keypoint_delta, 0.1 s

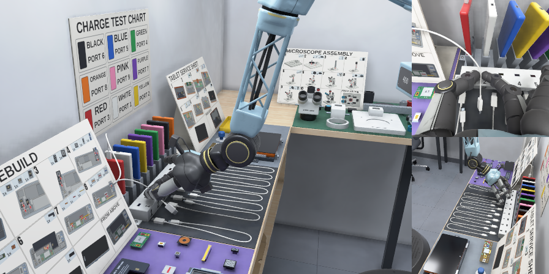R -134 508 926, -79 56 24, 28 -1 96, 0, tips 0 -12 175, 30 125 157, 0 12 178, -30 124 158. Base. Camera 574, 0 36 93, 100 -1 0

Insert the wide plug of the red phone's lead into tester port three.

R500500500498500490503500509t500492501i500500500m500507501r500501500 B500500500
